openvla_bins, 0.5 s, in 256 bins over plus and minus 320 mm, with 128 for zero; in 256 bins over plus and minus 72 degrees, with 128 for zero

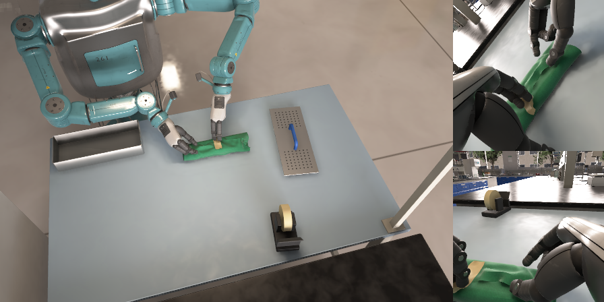R -111 -13 1319, 72 43 54, 11 71 -70, 13, tips 15 27 124, 15 67 125, 7 44 74. L -33 -84 1369, 1 57 82, 6 -82 57, 73, tips 15 -3 124, 22 -90 126, 4 -91 126. Base. Camera 1935, -1 -57 -82

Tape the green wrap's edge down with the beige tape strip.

128 128 128 128 128 128 39 128 128 128 128 128 128 128 128 128 126 126 131 128 128 128 193 128 128 128 128 128 128 128 128 128 128 128 128
